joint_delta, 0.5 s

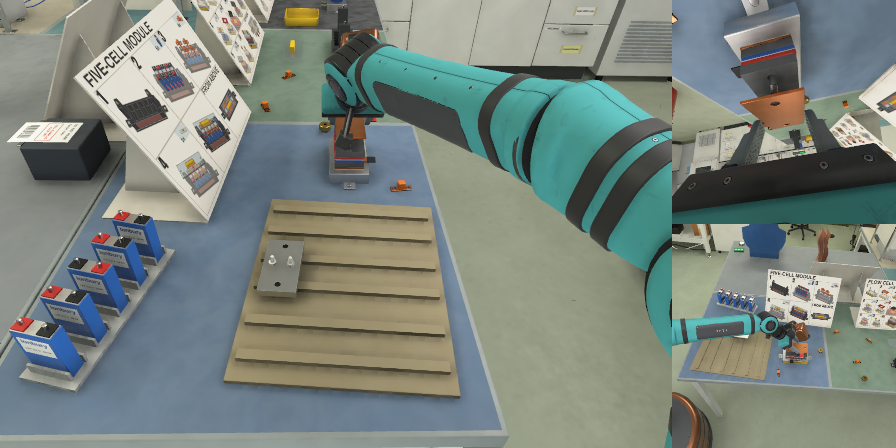R joints 72 16 86 -27 40 39, 275 -874 109, -8 -69 -72, 99 -11 -1, 58. Base. Camera 424 -61 541, -12 -75 -65, -99 14 2

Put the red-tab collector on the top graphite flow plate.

R499501506495494506488
